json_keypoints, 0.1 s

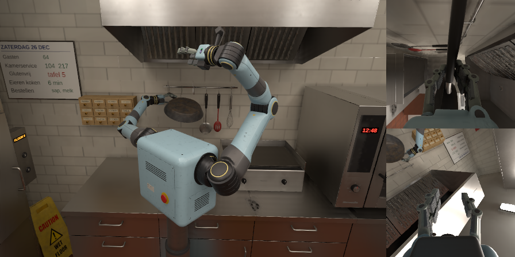R 64 8 934, 6 100 -2, -88 6 47, 50. L 551 681 597, 96 -28 1, -1 -2 100, 19. Camera -564 -697 963, 65 69 -33, 73 -69 1
{"right": {"points": [56.7, -111.8, 936.5, 94.2, 6.0, 918.2, 32.9, 10.0, 950.7]}, "left": {"points": [436.1, 713.6, 596.8, 551.2, 680.1, 616.7, 551.7, 681.1, 578.2]}}

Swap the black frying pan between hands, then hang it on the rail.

{"right": {"points": [56.5, -112.4, 936.5, 94.0, 5.3, 918.3, 32.7, 9.4, 950.7]}, "left": {"points": [435.8, 715.9, 584.3, 550.8, 681.8, 595.0, 551.4, 683.6, 574.6]}}
